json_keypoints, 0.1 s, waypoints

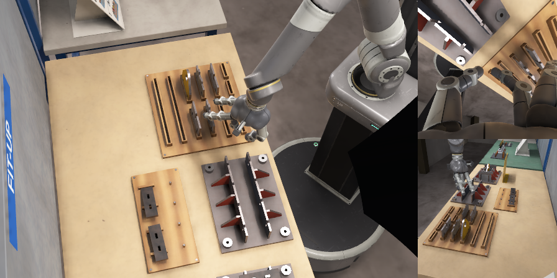R 381 -218 118, 0 -13 -99, 11 -99 13, 15, tips 0 -20 175, 30 122 160, 0 18 178, -30 125 157. Base. Camera 1134 242 1477, -41 -33 -85, -66 75 3
{"arm": {"points": [380.7, -202.7, 236.9, 379.1, -200.4, 115.7, 382.9, -235.3, 120.1], "thumb": [0.0, -20.4, 175.3], "index": [30.3, 121.5, 159.9], "middle": [0.0, 18.3, 177.7], "ring": [-30.3, 124.8, 156.7]}, "base": [0.0, 0.0, 0.000]}

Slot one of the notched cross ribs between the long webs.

{"arm": {"points": [335.6, -272.0, 237.0, 333.6, -269.8, 115.7, 345.2, -302.9, 120.1], "thumb": [0.0, -20.2, 175.3], "index": [30.3, 124.9, 156.6], "middle": [0.0, 19.3, 177.7], "ring": [-30.3, 124.9, 156.6]}, "base": [0.9, 0.0, 0.000]}
